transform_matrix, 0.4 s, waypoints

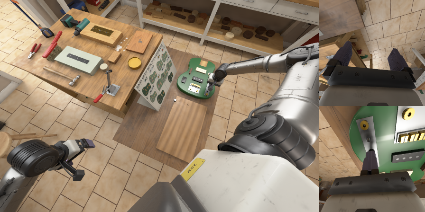R 266 -623 85, 0 0 -100, 91 42 0, 0. L 400 240 315, 0 0 -100, 0 100 0, 94. Base. Camera 201 -36 809, 26 -23 -94, -66 -75 0
right matrix: -0.425 0.905 -0.001 0.266 0.905 0.425 -0.002 -0.623 -0.001 -0.002 -1.000 0.085; gripper: 0.000
left matrix: -1.000 0.000 0.000 0.400 0.000 1.000 0.000 0.240 0.000 0.000 -1.000 0.315; gripper: 0.094
base: 0.000 0.000 0.000

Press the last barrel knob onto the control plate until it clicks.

right matrix: -0.424 0.906 -0.001 0.290 0.906 0.424 -0.002 -0.562 -0.001 -0.002 -1.000 0.105; gripper: 0.031
